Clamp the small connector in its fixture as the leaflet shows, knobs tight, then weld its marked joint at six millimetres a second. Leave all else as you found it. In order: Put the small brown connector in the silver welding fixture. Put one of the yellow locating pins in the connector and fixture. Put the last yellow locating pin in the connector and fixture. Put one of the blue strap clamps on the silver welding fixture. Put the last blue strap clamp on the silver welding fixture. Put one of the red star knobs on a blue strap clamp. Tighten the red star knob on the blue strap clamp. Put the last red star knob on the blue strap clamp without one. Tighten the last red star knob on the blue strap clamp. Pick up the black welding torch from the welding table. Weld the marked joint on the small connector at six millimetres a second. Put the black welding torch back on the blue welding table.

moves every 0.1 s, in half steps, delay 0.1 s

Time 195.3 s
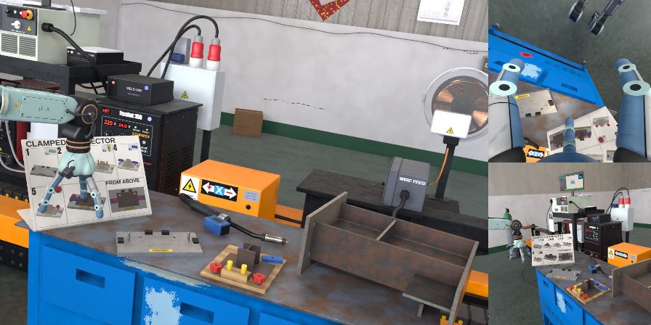C515 R403627571500600500412500547142t500418647i571541647m429541647e353560500

hold
B503498501
B510494502
B520489504
B530483507
B539478509
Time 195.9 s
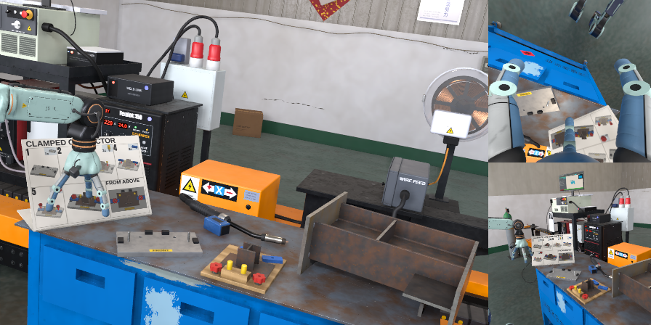C515 R409627577500600500411500546142t500418647i571541647m429541647e361560504

B545474510
B550471511
B554469512
B557468513
B557468513
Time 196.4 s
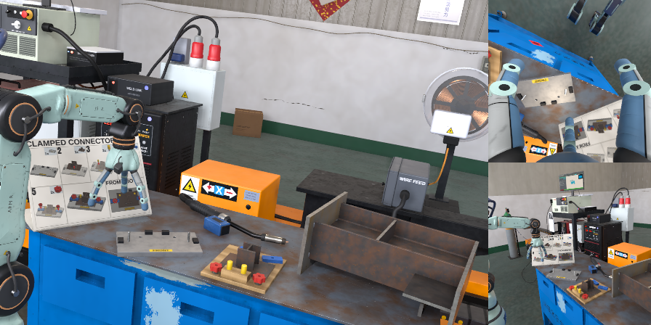C515 R433627597500600500409500542142t500418647i571541647m429541647e388560522

B555469512
B551471511
B545474510
B539478509
B530482507
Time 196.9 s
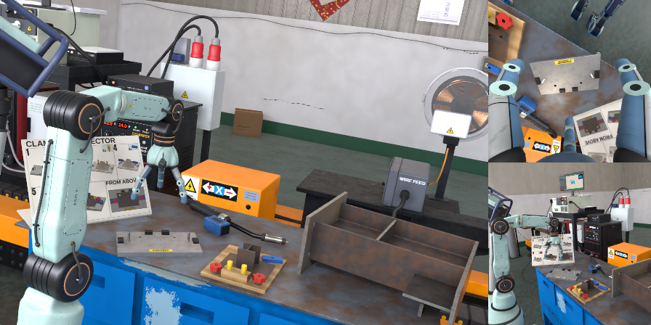C515 R456627619500600500408500538142t500418647i571541647m429541647e412560541

B521487505
B512493503
hold
hold
hold
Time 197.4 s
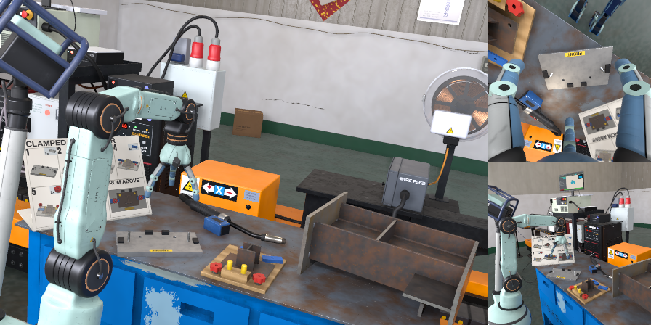C515 R459627622500600500407500537142t500418647i571541647m429541647e418560545

hold
hold
hold
hold
R543508495500528500500t500502501i497499501m503499501
R586518489500556500500t500506502i492496503m508496503
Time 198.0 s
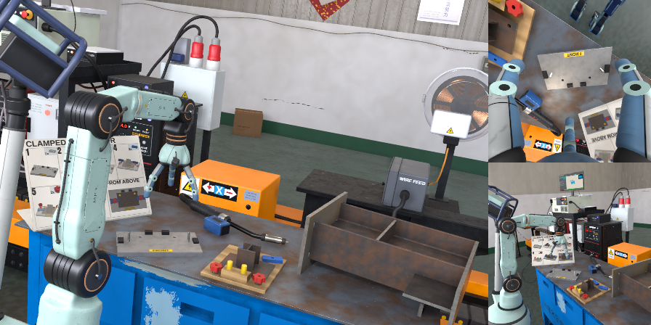C515 R460627621500600500408500540142t500418647i571541647m429541647e418560546

R603522488500566500500t500502501i497498501m503498501
R603520488500568500500t500507502i491495503m509495503
R602520487499568497500t500500499i501500500m499500500
R602520487499568497500t500507501i491495502m509495502
R602520487499568497500t500498499i502501499m498501499
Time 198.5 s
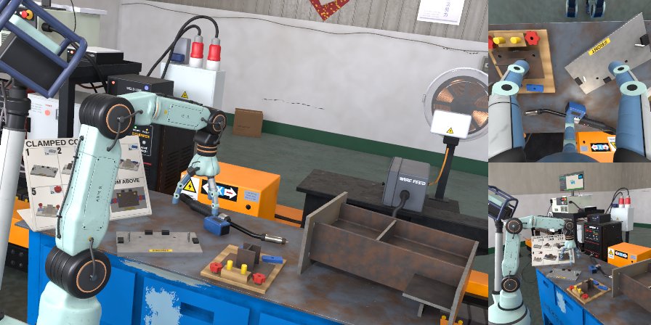C515 R490633617499600500455500589132t500425648i564537649m436537649e427563558

R602522487499568497500t500507502i490494502m510494502
R601522488501566498500t500499499i505503498m495503498
R603522488500568500500t500507501i494497501m506497501
R602520487498566499500t500498497i505503496m495503496
R593520489499562497500t500504500i497498500m503498500
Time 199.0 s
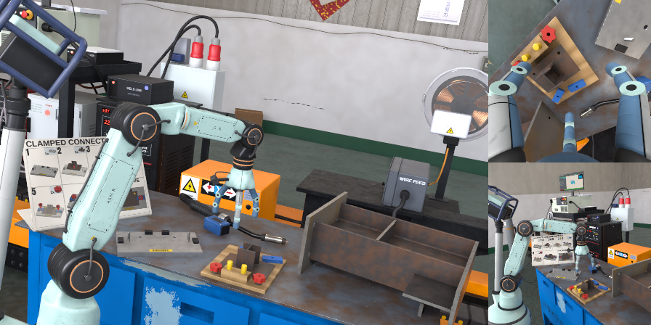C515 R515639613499600500511500599123t500429649i560535650m440535650e445570567

R562522493501542498500t500496498i505503497m495503497
R530522497501520498500
R507514500
hold
hold
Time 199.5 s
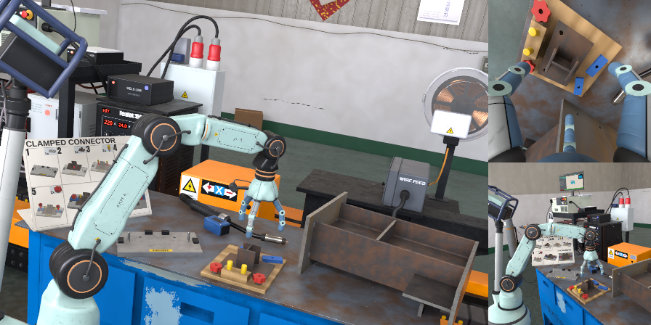C515 R526643611500600500536500593132t500426647i564537647m436537647e451573569

R500500500
hold
hold
R496532507500498500500t500504501i497498501m503498501
R494562513t500508501i492495502m508495502
R495564511500498500500t500503501i498498501m502498501
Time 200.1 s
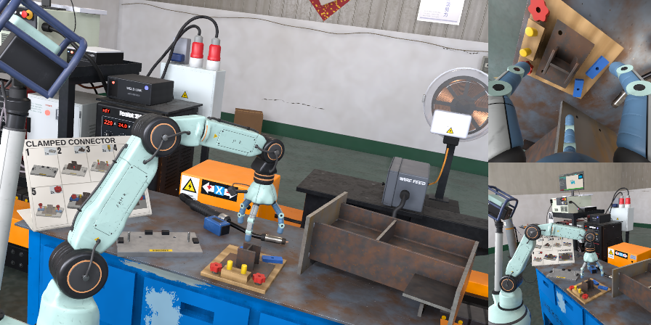C515 R526650613500600500535500594126t500429647i561536647m439536647e452574570

R497554505t500504500i495497501m505497501
R497548501t500496499i504502499m496502499
R499544502
R499528502
hold
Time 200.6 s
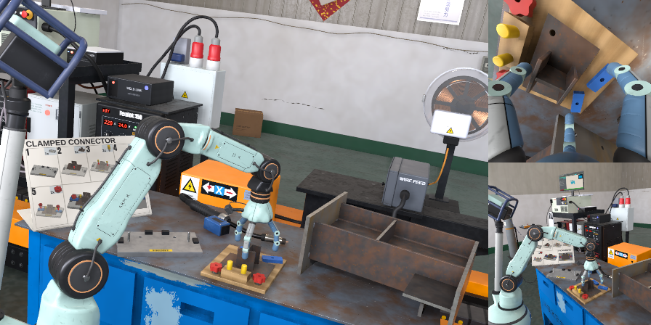C515 R525662613500600500535500594128t500428647i562536647m438536647e453575571

hold
Rt500507500i497499499m503498499
hold
Rt500505500i497498500m503498500
Ri496497500m504498500
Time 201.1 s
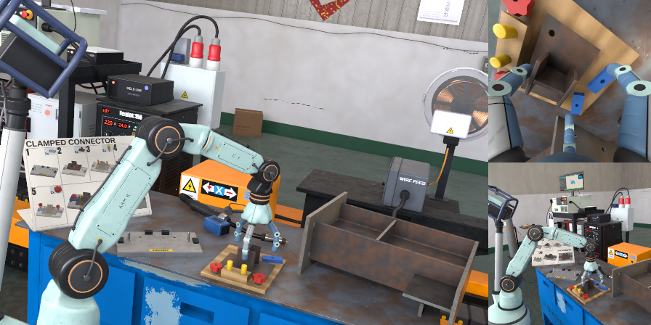C515 R525662613500600500535500594119t500434647i559534647m441534647e453575571

Ri496497500m505498500
Rt500501500i496498500m504498500
Rt500503500i496498500m504498500
Ri495498500m504497500
Rt500498500i496498500m504497500
Rt500498500i496497500m504497500
Ri496497500m505498500
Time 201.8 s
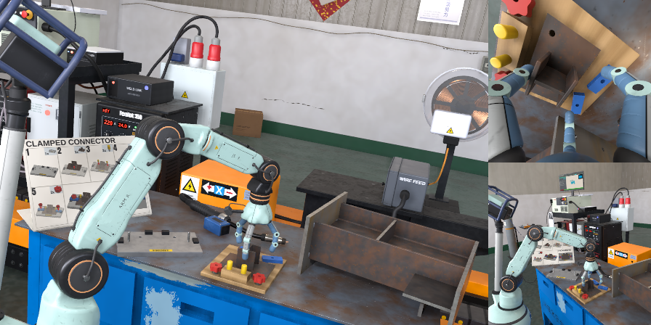C515 R525662613500600500535500594107t500433647i551529647m449529647e453575571

Ri496497500m505498500
Ri495498500m505498500
Ri495498500m504497500
Ri495498500m504497500
Ri496497500m504497500
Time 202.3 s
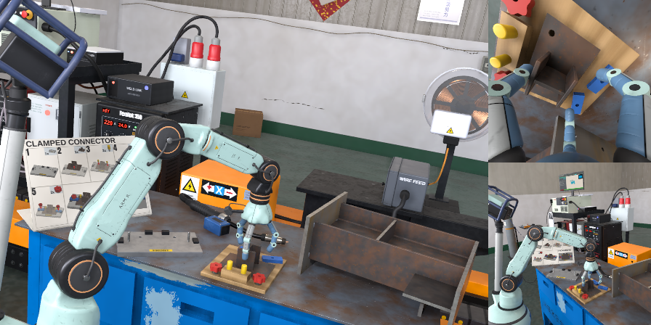C515 R525662613500600500535500594099t500433647i545526647m455526647e453575571

Ri496497500m504498500
Ri496497500m504498500
Ri496498500m504498500
Ri496498500m504498500
Ri496498500m504498500
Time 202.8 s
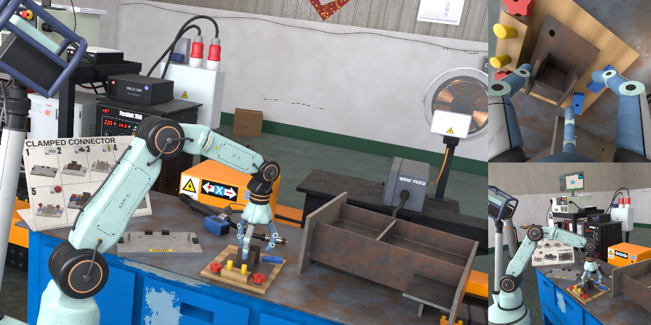C515 R525662613500600500535500594090t500432647i540523647m460523647e453575571

Ri496498500m504497500
Ri496498500m504497500
Ri496497500m504497500
Ri496497500m504498500
Ri496497500m505498500
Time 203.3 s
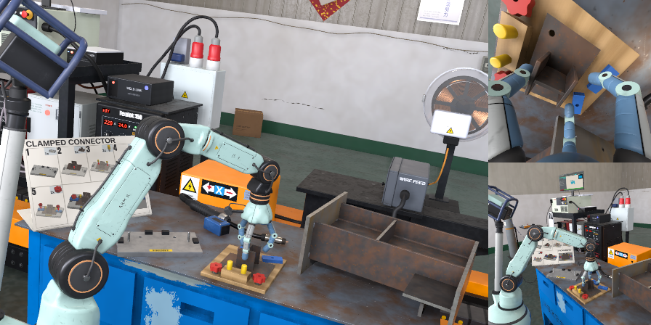C515 R525662613500600500535500594082t500432647i534520647m466519647e453575571

Ri496498500m505498500
Ri495498500m504498500
Ri495498500m504497500
Ri496498500m504497500
Ri496497500m504497500
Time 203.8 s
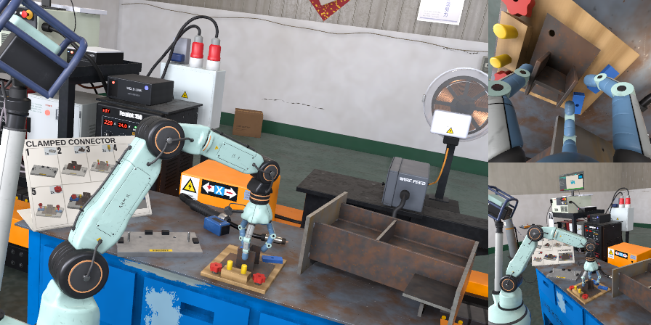C515 R525662613500600500535500594072t500432647i528516647m472516647e453575571

Ri496497500m504498500
Ri496497500m504498500
Ri496498500m504498500
Ri496498500m504498500
Ri496498500m504498500
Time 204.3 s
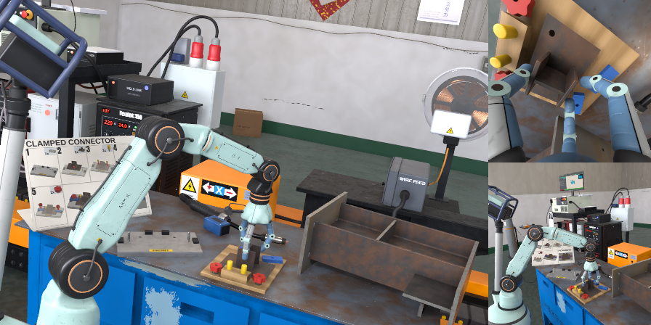C515 R525662613500600500535500594064t500432647i523513647m477513647e453575571

Ri496498500m504498500
Ri496498500m504497500
Ri496498500m504497500
Ri496497500m504497500
Ri496497500m505498500
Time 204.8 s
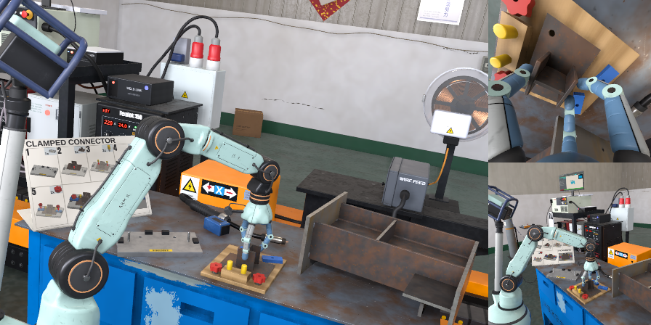C515 R525662613500600500535500594054t500432647i517509647m483509647e453575571

Ri495497500m505498500
Ri495498500m505498500
Ri495498500m505497500
Ri495497500m505497500
Ri495497500m505497500
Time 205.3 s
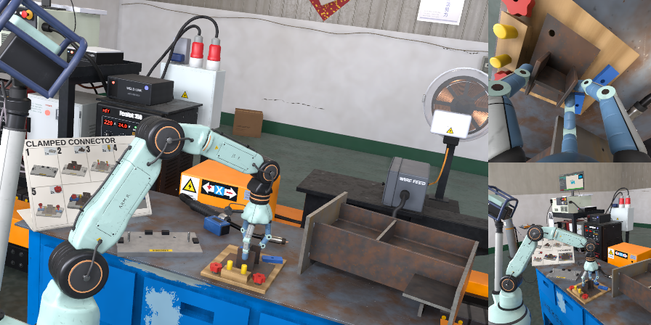C515 R525662613500600500535500594044t500432647i510506647m490506647e453575571

Ri495497500m505497500
Ri495497500m505497500
Rt500513500i495497497m505497497
Rt500524499i484491488m516491488
Rt500532498i475486479m524486479
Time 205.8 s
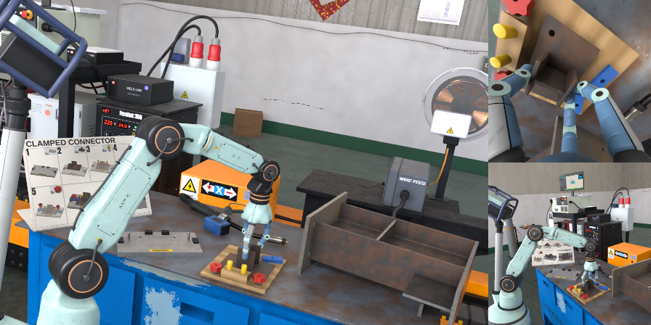C515 R525662613500600500535500594036t500437646i506504647m494504647e453575571

Rt500532497i473484476m527483476
Rt500532497i474484477m526484477
hold
Rt500531497
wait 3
R501482503
R501462503
R499430502
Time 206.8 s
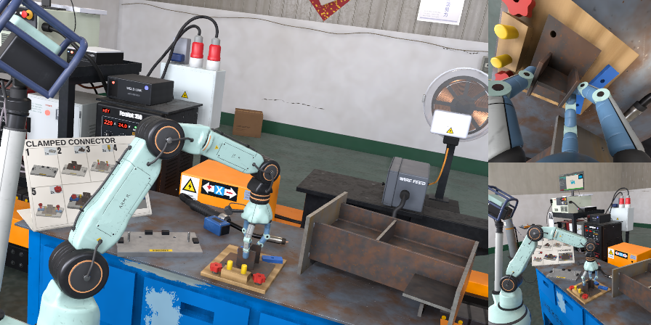C515 R525660614500600501535499594034t500440646i505505646m495505646e453575571

R491400499498502499500
R478414501498518499500
R467448504497536501500
R457476505498546503500
R452486506499550502500
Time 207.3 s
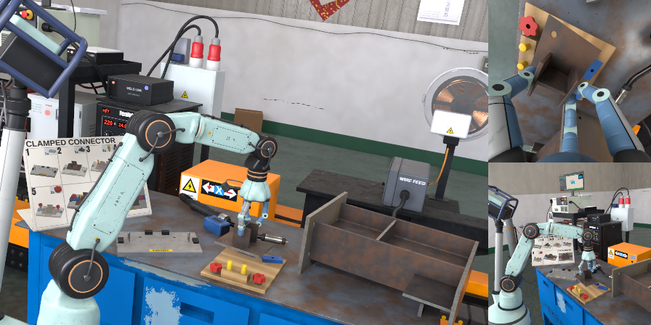C515 R518645615500600501559499581034t500440646i505506646m495505646e446571568

R449490507497550501500
R449492507497550501500
R452494506499550502500
R450494505499550502500
R447492506498550503500
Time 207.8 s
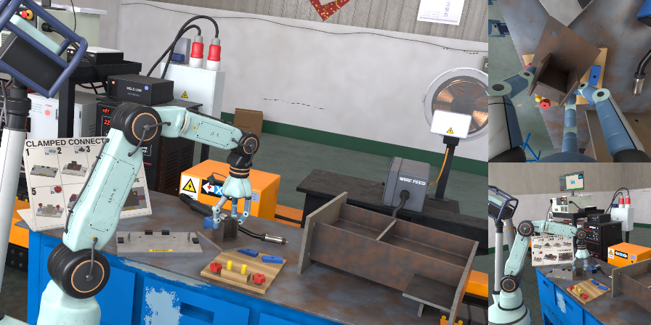C515 R504645617501600500590499544034t500440646i505506646m495505646e437567564

R449490507498550503500
R451490508499550502500
R449492507501552503500
R447492506500552504500
R450490505500550504500
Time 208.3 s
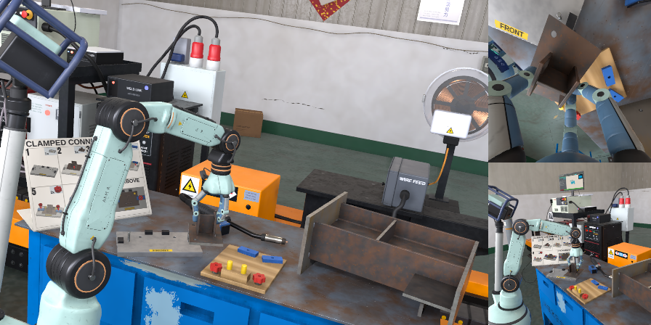C515 R491645620501600500600499497034t500440646i505506646m495505646e430564560

R450492505499550502500
R449492507501550503500
R449492507501552503500
R452490506501550503500
R449490507501550503500
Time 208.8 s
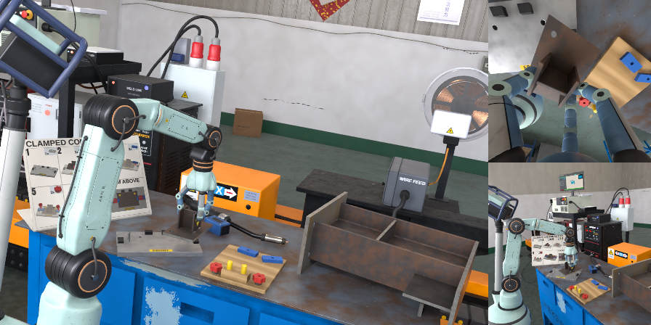C515 R477645622502600500587498451034t500440646i505506646m495506646e424562556

R449490507501552503500
R450492505502550504500
R449492507502550504500
R449492507502552504500
R452492506502552504500
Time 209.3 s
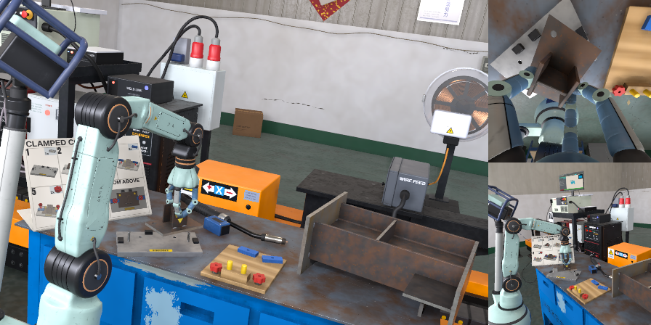C515 R464645624501600499554499416034t500440646i505506646m495505646e421561552

R455494505501550503500
R457502505501548503500
R465526504503536502500
R475544503503522502500
R486542501
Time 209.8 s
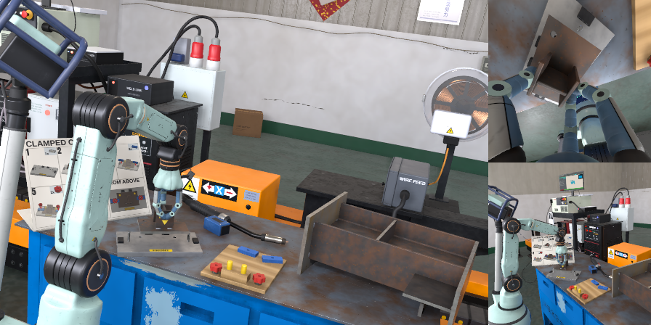C515 R455652626501600499525499403034t500440646i505506646m495505646e421561551

R495528501
R498508499
R501496498
hold
hold
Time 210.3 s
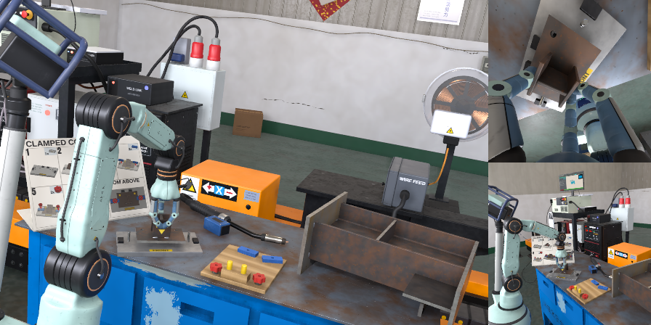C515 R454657626500600499524499403034t500440646i505506646m495506646e422561552

hold
R497496493
R496502491504500500500
R498508492
R499508497
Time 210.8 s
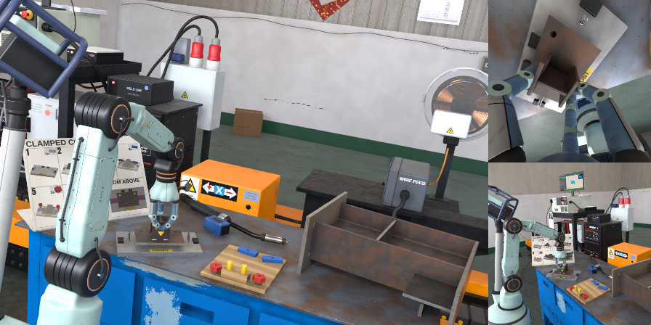C515 R454659624500600500524500403034t500440646i505506646m495506646e422561552

R499506502
R498502503
R499498502
R501502498t500523499i480486484m520486484
Rt500508500i493495495m507495495
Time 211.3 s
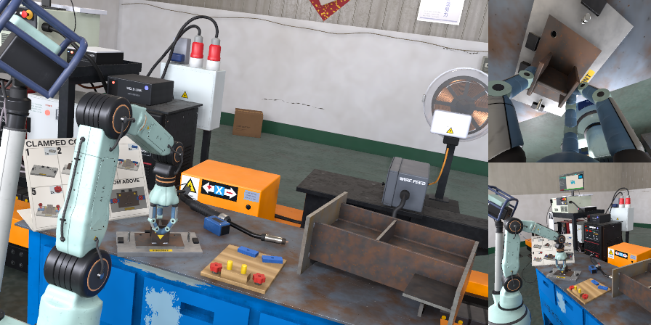C515 R454661625500600500524500403034t500439646i505505646m495505646e422561553

Rt500499500i501501500m499501500
Rt500497500i503502500m497502500
Rt500496500i504502500m496502500
Rt500486500i521511500m476512500
Rt500480500i538520502m459522501
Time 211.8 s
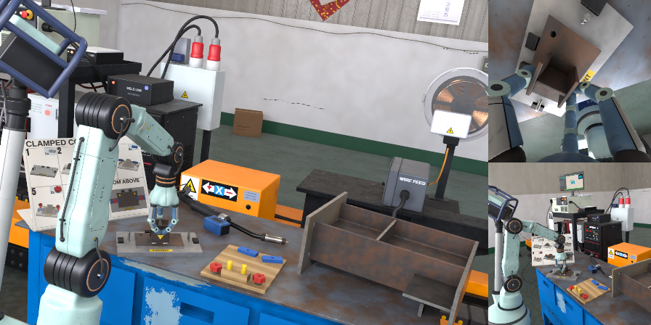C515 R454661625500600501524501403059t500428646i516512647m483512647e422561552

Rt500487501i550527501m455524502
Ri539521499m462520499
Rt500498500
hold
hold
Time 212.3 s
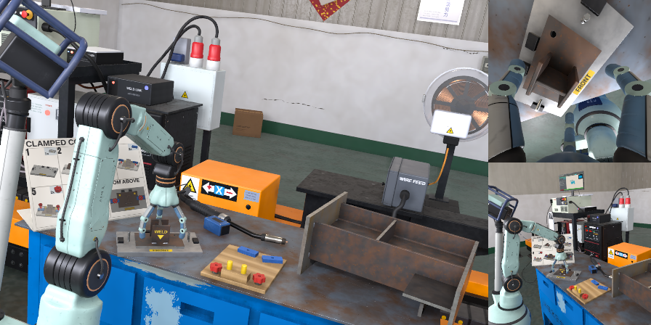C515 R454661625500600501524501403133t500417647i561536647m439535647e422561552

Rt500502500
Rt500505500i501500500
Rt500508500
Rt500509500
hold
R500494500
R504460498
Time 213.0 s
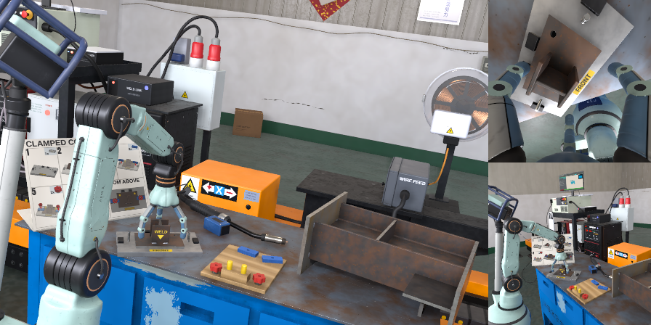C515 R454661625500600501524501403128t500428647i562536647m438536647e422561552

R514428492500498500500t500504500i496497500m504498500
R541440475500490500500t500508500
R566470460499482502500t500510500i491495500m509495500
R582490454499478502500t500509500i489494500m510494500
R587498450498478499500t500506500i489494500m510494500
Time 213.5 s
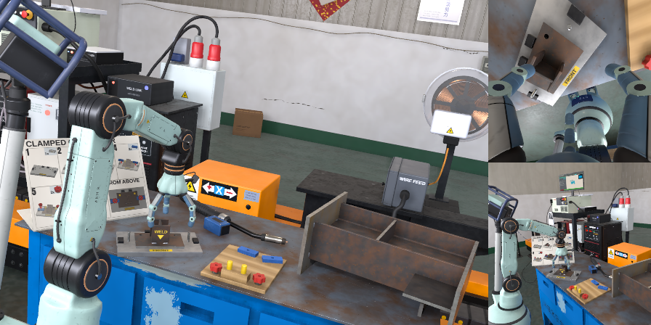C515 R464649618499600501533502406113t500437647i556532647m444532647e419561549

R582500449499478497500t500505500i489494500m510494500
R585500449499478497500t500505500i489494500m510494500
R585502449498478499500t500506500i489494500m510494500
R584502450497478498500t500507500i490494500m510494500
R584502450498480496500t500508500i490494500m510494500
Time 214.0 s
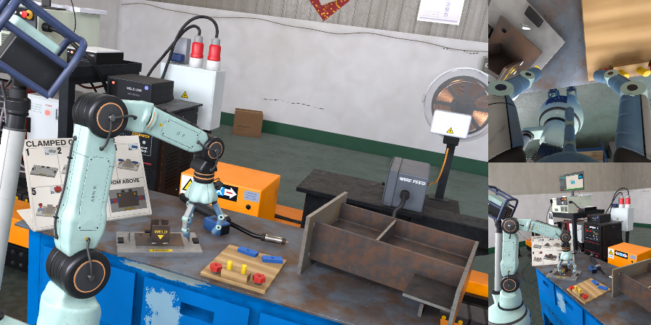C515 R487649604499600501552501415083t500445647i540523647m459524647e422561553

R586502451499480497500t500508500i490494500m511494500
R584506450498478499500t500511500i490494500m511494500
R577514453498480499500t500512500i490494500m511494500
R548522471498488499500t500512500i496497500m505497500
R518526490t500513500i496497500m505497500
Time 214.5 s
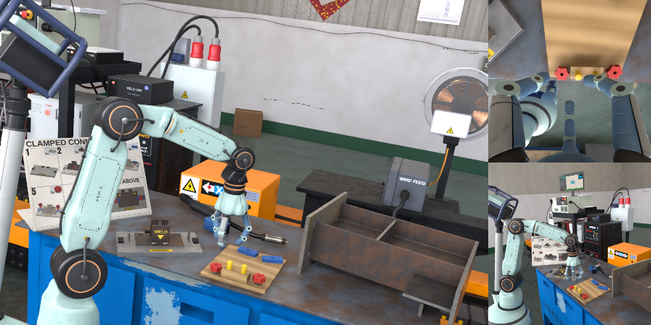C515 R508651590499600500567501426048t500462647i525514647m475515647e432564558

R503520499i499500500m501499500
Rt500506498i490495497m510494497
Rt500505500i498499500m502499500
Rt500507498i492495497m509495497
Rt500502501i503501501m498502501
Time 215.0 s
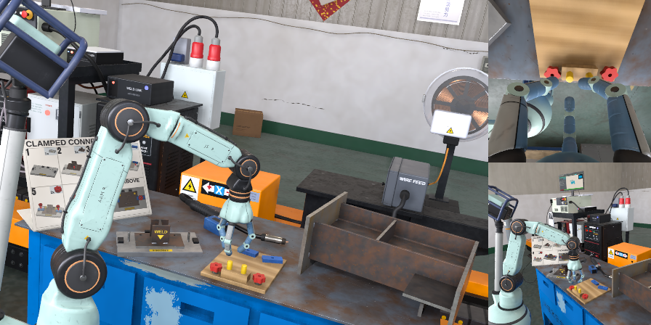C515 R509654590500600500568500426031t500474646i520511646m480511646e433564558

hold
hold
R500528500
R502554501
R502554501m499500500
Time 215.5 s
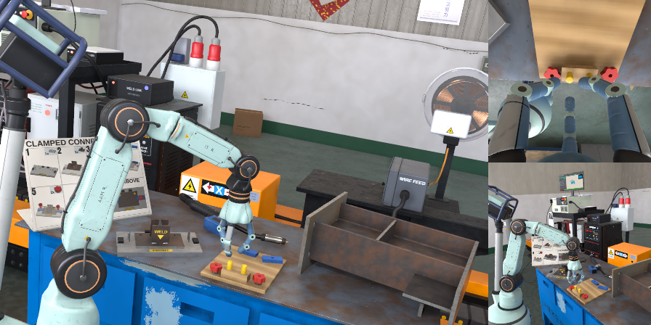C515 R509660590500600500568500426034t500474647i522512646m479513646e435565559

R500540500
R498520499
hold
hold
Rt500506500i496498500m504498500
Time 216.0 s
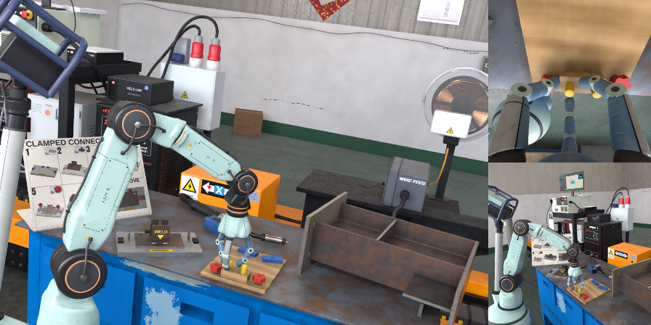C515 R509665590500600500567500426035t500474647i522512646m478513646e437565560

hold
Rt500506500m504498500
Rt500506500i496498500m504498500
Rt500506500i496498500m504498500
Rt500506500m504498500
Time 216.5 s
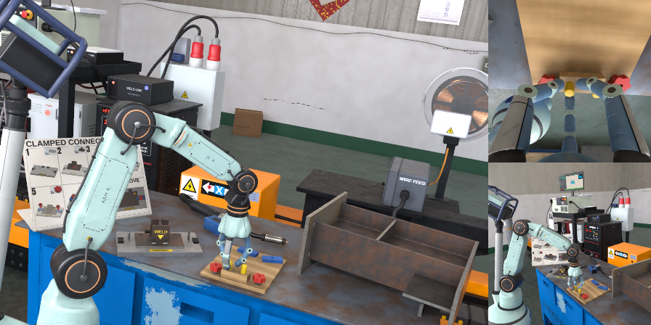C515 R509665590500600500567500426019t500485647i516509646m484510647e437565560

Rt500506500i496498500m504497500
Rt500506500i496498500m504497500
Rt500501499i496498500m504497500
Rt500500499i496498500m500500499
Rt500505498i497498499m504498498
